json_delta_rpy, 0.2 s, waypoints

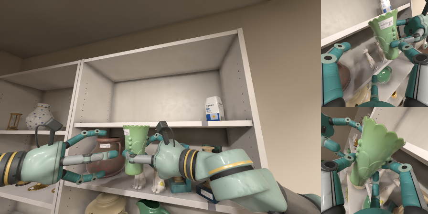R 437 171 163, 43 90 5, 90 -43 1, 47, tips 0 -53 146, 15 14 143, -16 13 142. L 390 269 159, 82 -57 3, -57 -81 12, 121, tips 0 69 147, 59 -34 146, -59 -34 147. Camera 105 25 227, 95 24 21, 25 -97 0

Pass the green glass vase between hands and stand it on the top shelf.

{"right": {"position": {"x": 29.3, "y": -32.7, "z": 65.1}, "rotation": {"roll": -0.2, "pitch": 0.6, "yaw": -5.0}, "grip": 0.22, "thumb": {"thumb_x": 0.0, "thumb_y": 32.4, "thumb_z": -6.8}, "index": {"index_x": 3.9, "index_y": -19.9, "index_z": -4.0}, "middle": {"middle_x": 0.9, "middle_y": -20.0, "middle_z": -5.0}}, "left": {"position": {"x": 38.2, "y": 2.7, "z": -1.0}, "rotation": {"roll": -12.5, "pitch": 6.6, "yaw": 12.3}, "grip": 0.87, "thumb": {"thumb_x": 0.0, "thumb_y": 1.2, "thumb_z": 0.0}, "index": {"index_x": 0.4, "index_y": -0.5, "index_z": 0.0}, "middle": {"middle_x": -2.2, "middle_y": -1.2, "middle_z": 0.0}}}
